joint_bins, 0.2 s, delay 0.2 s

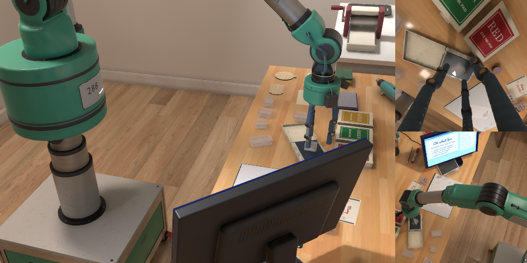R joints 0 46 30 58 0 47 90, 907 5 60, 0 0 -100, 100 1 0, 62. Torso joints 159. Camera 957 -1205 826, -29 80 -53, 95 31 -4

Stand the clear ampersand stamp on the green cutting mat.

128 130 128 127 128 127 128 105 128
